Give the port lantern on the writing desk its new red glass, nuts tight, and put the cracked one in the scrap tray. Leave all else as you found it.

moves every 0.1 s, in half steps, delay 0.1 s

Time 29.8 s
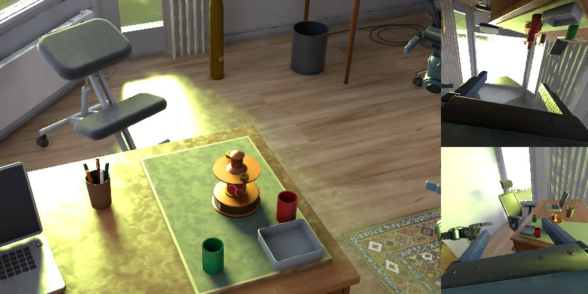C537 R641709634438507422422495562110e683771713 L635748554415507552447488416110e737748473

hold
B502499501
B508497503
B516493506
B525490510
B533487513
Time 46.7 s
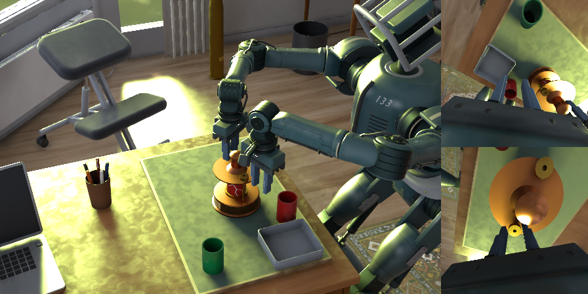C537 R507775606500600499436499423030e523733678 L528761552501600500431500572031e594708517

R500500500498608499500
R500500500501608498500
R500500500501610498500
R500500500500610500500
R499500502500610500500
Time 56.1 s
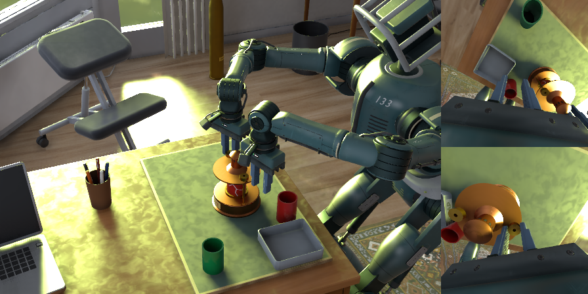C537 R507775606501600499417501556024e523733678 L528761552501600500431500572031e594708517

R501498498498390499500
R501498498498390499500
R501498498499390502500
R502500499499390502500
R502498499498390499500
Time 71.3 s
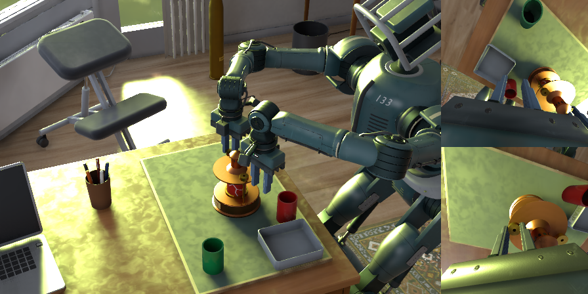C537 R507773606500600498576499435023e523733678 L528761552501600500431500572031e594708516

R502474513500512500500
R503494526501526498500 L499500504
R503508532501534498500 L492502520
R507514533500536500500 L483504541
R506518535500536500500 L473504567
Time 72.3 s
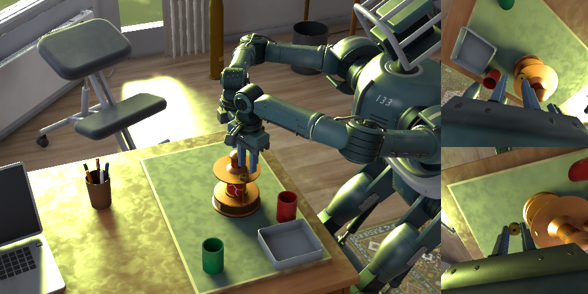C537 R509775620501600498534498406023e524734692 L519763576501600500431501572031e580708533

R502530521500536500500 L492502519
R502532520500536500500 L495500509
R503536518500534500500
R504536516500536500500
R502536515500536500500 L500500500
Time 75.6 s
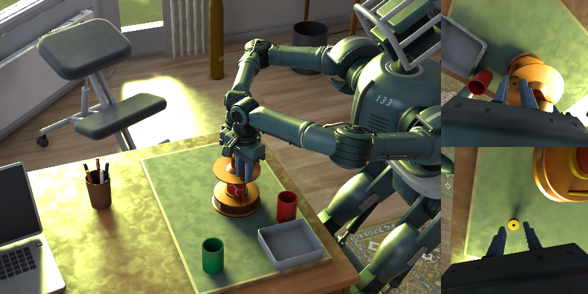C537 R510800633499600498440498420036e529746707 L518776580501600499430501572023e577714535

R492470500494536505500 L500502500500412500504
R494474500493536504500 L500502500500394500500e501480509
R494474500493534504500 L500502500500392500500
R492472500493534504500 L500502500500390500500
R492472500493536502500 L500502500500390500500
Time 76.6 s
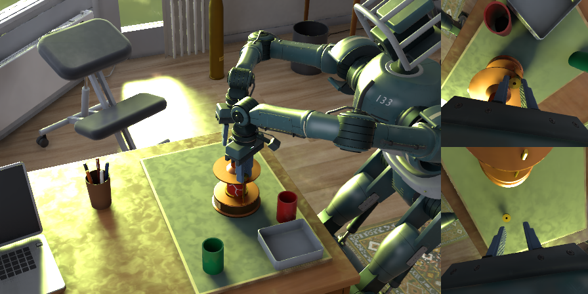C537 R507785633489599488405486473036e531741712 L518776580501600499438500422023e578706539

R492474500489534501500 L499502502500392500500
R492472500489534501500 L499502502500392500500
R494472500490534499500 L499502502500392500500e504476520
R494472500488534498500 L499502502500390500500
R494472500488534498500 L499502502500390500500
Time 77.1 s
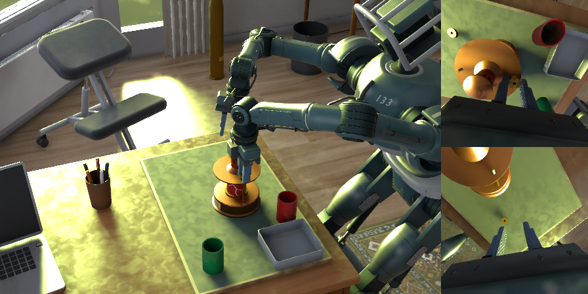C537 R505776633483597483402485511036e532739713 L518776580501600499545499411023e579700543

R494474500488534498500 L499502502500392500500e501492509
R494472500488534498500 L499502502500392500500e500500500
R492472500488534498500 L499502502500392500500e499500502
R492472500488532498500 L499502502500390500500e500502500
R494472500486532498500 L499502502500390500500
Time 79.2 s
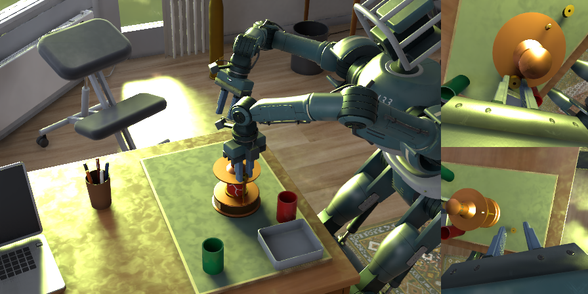C537 R501760633472592472431501573036e534735717 L518776580501600499580500560023e580696548

L499502502500516500507
L500502500500552500500
L500500500500590500500
L500500500500606500500
L500500500500608500500
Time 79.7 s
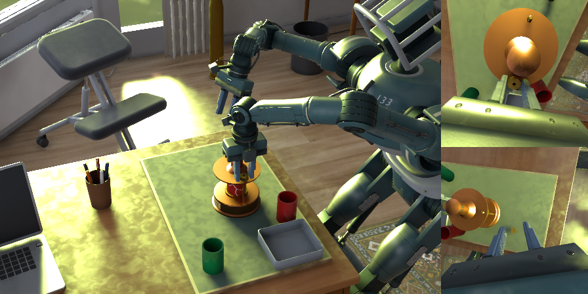C537 R501760633472592472431501573036e534735717 L518776580501600499597499526030e580698545

L500500500500610500500
L501500498500610500500
L500500500500610500500
L500500500502610501500
L500500500500610500500e497516489
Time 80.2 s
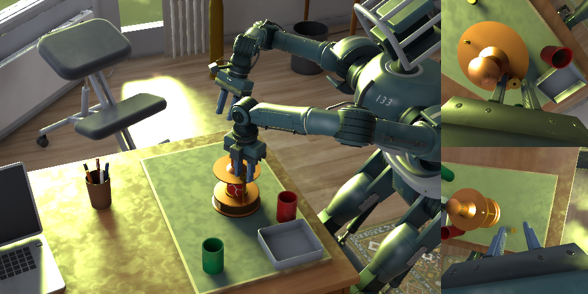C537 R501760633472592472431501573036e534735717 L518776580501600499571499429030e578704540

L500500500500610500500
L500500500500608500500
L501502498500608500500
L500500500500608500500
L499500502500610500500e497514495
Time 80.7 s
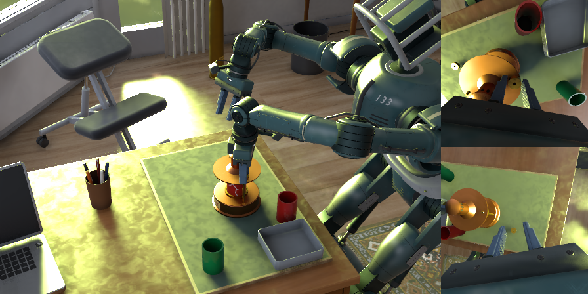C537 R501760633472592472431501573036e534734717 L518776580501600499475499403030e578710536

L500500500500610500500
L500500500500610500500
L500500500500610500500
L501500498500610500500
L500502500501608498500e499510498
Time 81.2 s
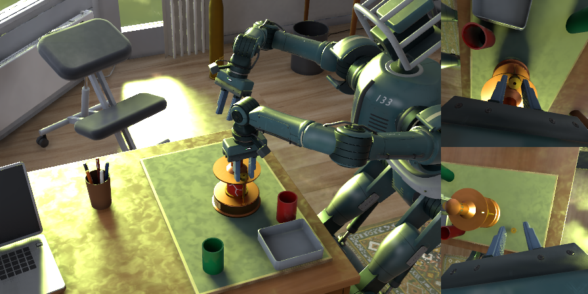C537 R501760633472592472431501573036e534735717 L518776580501600499404500474030e577714535

L500500500500610500500
L500500500500608500500
L500500500500610500500
L500500500500610500500
L500502500500610500500
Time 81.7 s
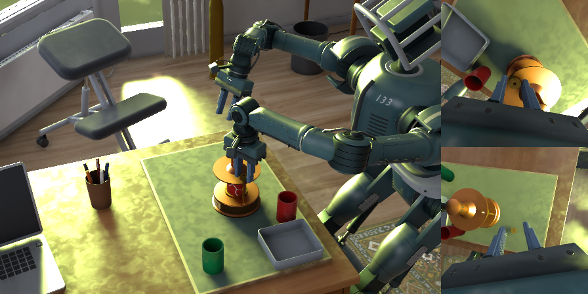C537 R501760633472592472431501573036e534735717 L518776580501600499428501570030e576718533

L500502500500610500500
L500500500500600500489e498504501
L500500500500560500500
L500498500500508500500
L500500500500452500500
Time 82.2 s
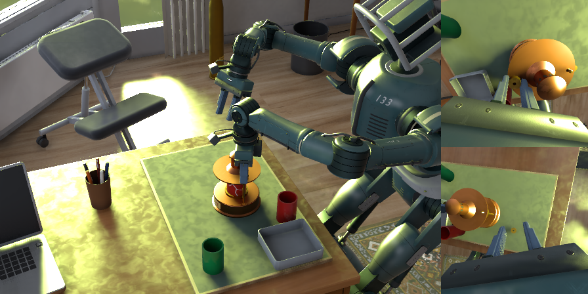C537 R501760633472592472431501573036e534735717 L518776580501600499509501600024e576720533

L500498500500410500500
L500498500500394500493
L500498500500392500504
L500498500500390500500e503484503
L500498500500390500500
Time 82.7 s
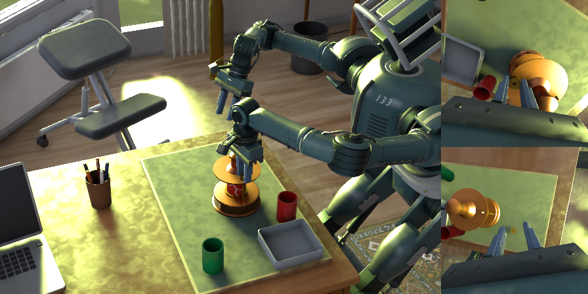C537 R501760633472592472431501573036e534735717 L518776580501600499438501578023e576719533

L500498500500390500500
L500498500500390500500
L500498500500390500500e502482507
L500498500500392500500
L500498500500390500500
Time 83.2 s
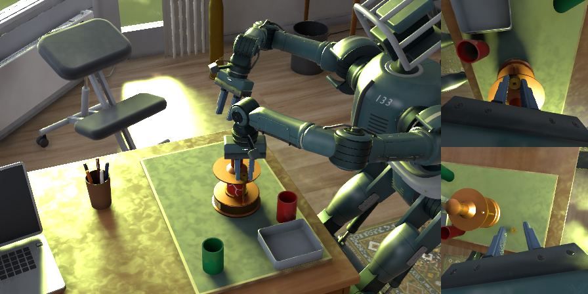C537 R501760633472592472431501573036e534735717 L518776580501600499401500485023e577715534

L500498500500390500500
L500498500500392500500
L500498500500390500500e503478509
L500498500500390500500
L500498500500392500500
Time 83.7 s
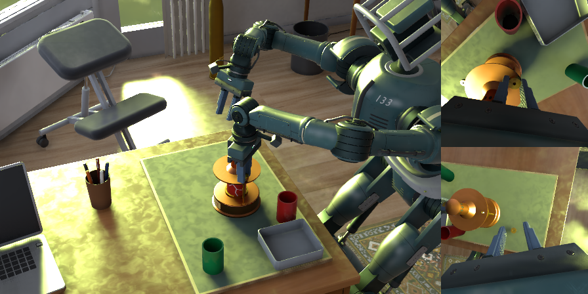C537 R501760633472592472431501573036e534735717 L518776580501600499454500411023e578710536

L500498500500390500500
L500498500500390500500
L499498502500390500500e504478514
L499498502500390500500
L499498502500390500500
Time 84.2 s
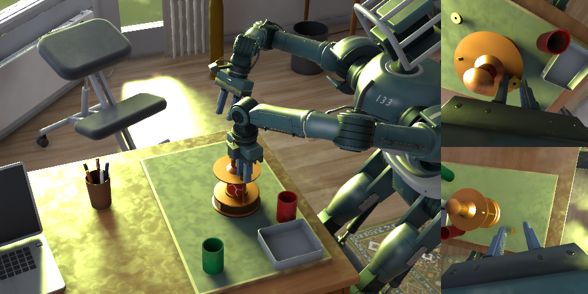C537 R501760633472592472431501573036e534735717 L518776580501600499562499422023e578705539

L499498502500390500500
L499498502500392500500e506474521
L499498502500390500500
L499498502500390500500
L499498502500400500500
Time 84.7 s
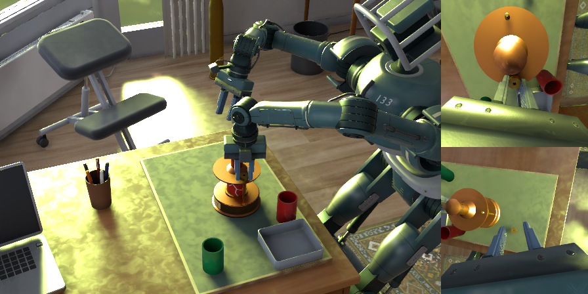C537 R501760633472592472431501573036e534735717 L518776580501600499599499515023e580699544

L499498502500438500500
L499498502500478500500
hold
hold
L499498502500504500510
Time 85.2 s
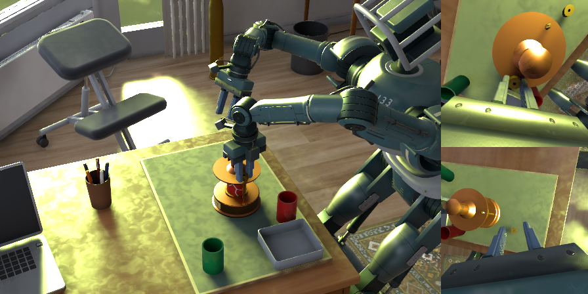C537 R501760633472592472431501573036e534735717 L518776580501600499580499560023e580696547

L499498502500516500507
L499498502500554500500
L500502500500590500500
L501502498500606500500
L501500498500610500500
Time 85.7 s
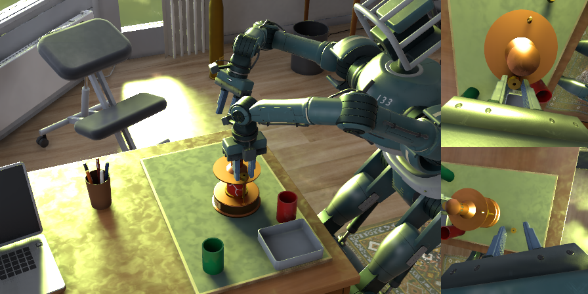C537 R501760633472592472431501573036e534735717 L518776580501600499597499526030e580699545

L500500500500610500500
L500500500500610500500
L500500500500608500500e497516489
L500500500500608500500
L500500500500610500500
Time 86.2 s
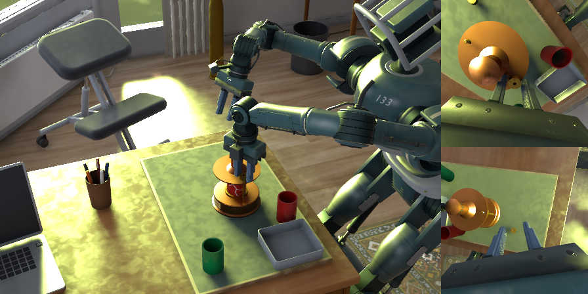C537 R501760633472592472431501573036e534735717 L518776580501600499571499429030e578704540

L500502500500610500500
L500502500500608500500
L500500500500608500500
L500500500500610500500
L500500500500610500500e497512495
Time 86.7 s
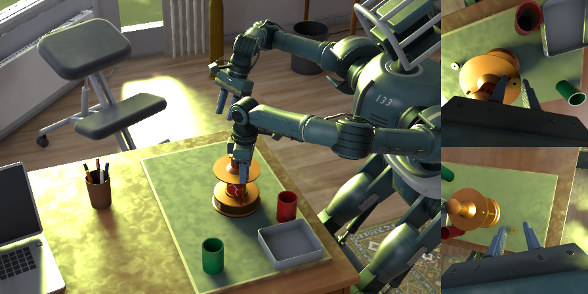C537 R501760633472592472431501573036e534735717 L518776580501600499475499403030e577710536

L500500500502610501500
L501500498500610500500
L501500498500610500500
L500500500500610500500
L502502501500610500500
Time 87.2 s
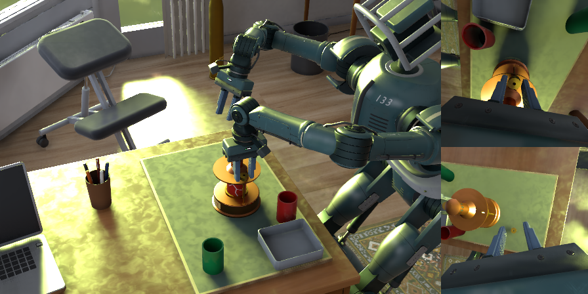C537 R501760633472592472431501573036e534735717 L518776580501600499404500473030e577715534

L500500500500610500500e496508501
L500500500500610500500
L500500500500610500500
L500500500500610500500
L500500500500610500500
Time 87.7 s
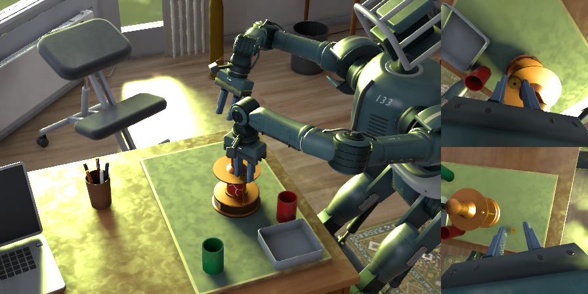C537 R501760633472592472431501573036e534735717 L518776580501600499429501570030e576718533

L500500500500608500500
L500500500500600500489
L500500500500560500500
L500500500500510500500e499494502
L500500500500452500492e501488502
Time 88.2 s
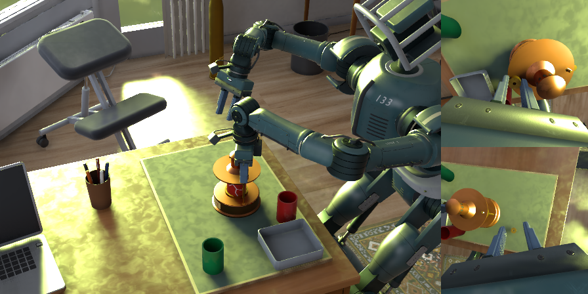C537 R501760633472592472431501573036e534735717 L518776580501600500509500600025e576721533

L500500500500410500500
L500500500500392500500
L500500500500390500500
L500500500501392498500
L500500500501392498500e503482505
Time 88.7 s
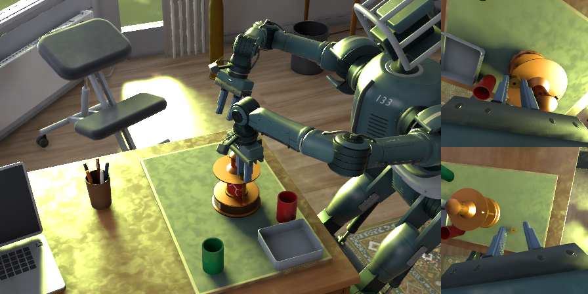C537 R501760633472592472431501573036e534735717 L518776580500600500437501578024e576719533

L500500500498390499500
L500500500498390499500
L500500500500390500500
L500500500500392500500
L500500500500392500500
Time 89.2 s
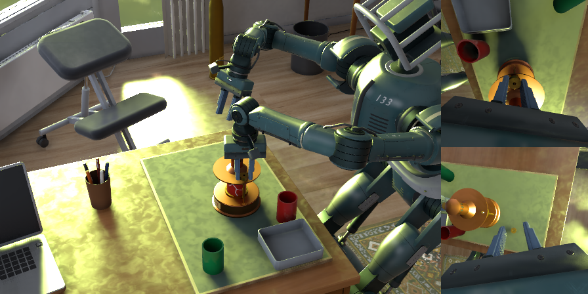C537 R501760633472592472431501573036e534735717 L518776580501600500401501484024e577715534

L500500500500390500500
L500500500500390500500e504480507
L500500500500390500500
L500500500500390500500
L500500500500390500500
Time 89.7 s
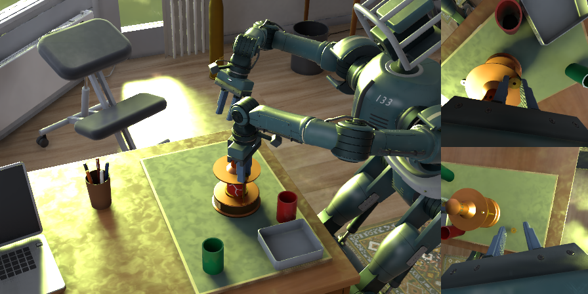C537 R501760633472592472431501573036e534735717 L518776580501600500463500407024e578710536

L500500500500392500500
L500500500500392500500e504476514
L499500502500390500500
L499500502500390500500
L499500502500392500500
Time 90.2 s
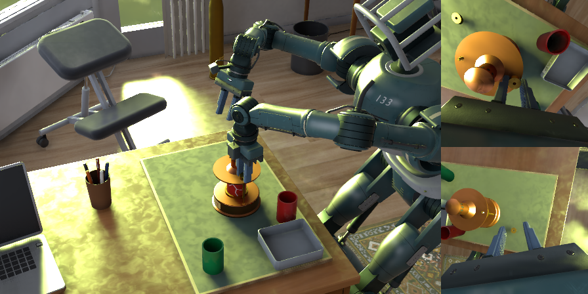C537 R501760633472592472431501573036e534735717 L518776580501600499562499422024e578705539

L499500502500390500500
L499500502500390500500
L499500502500390500500
L499500502502392501500e506474523
L499500502502400501500
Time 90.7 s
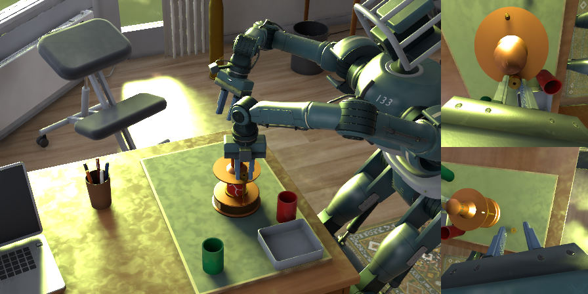C537 R501760633472592472431501573036e534735717 L518776580501600499599499515024e579700543

L499500502500436500500
hold
hold
hold
L499500502500504500510
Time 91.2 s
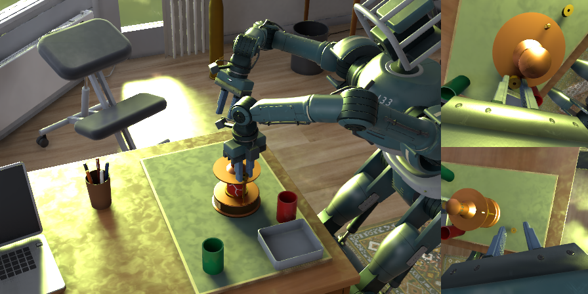C537 R501760633472592472431501573036e534735717 L518776580501600499580500560024e580696547

L499500502500514500506
L500500500500552500500
L501500498500590500500
L501500498500606500500
L500500500500608500500
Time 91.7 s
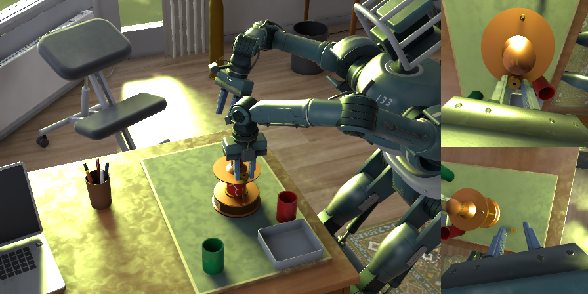C537 R501760633472592472431501573036e534735717 L518776580501600499599499515030e580699544

L500500500500608500500
L500500500500610500500
L500500500500610500500
L500500500500608500500
L498500499500610500500
